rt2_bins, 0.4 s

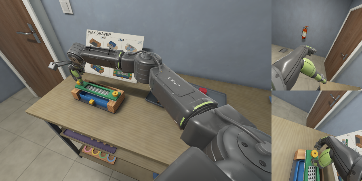R 697 -81 100, 0 0 -100, 99 15 0, 41, tips 15 18 124, 24 75 125, 6 75 125, -10 40 66, -21 40 59. L 462 260 493, 78 -35 -52, -51 -84 -19, 96, tips 15 12 123, 21 -106 124, 4 -106 125, -13 -107 122, -28 -104 102. Base. Head -35 43. Camera 91 -46 518, 60 -41 -69, -57 -82 0

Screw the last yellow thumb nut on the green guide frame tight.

0 128 129 127 128 127 184 144 128 128 128 128 128 128 128 128 128 128 128 128 128 128 128 128 128 128 128 128 128 0 128 128 128 128 128 128 128 128 128 128 128 128 128 128 128 128 128 128 128 128
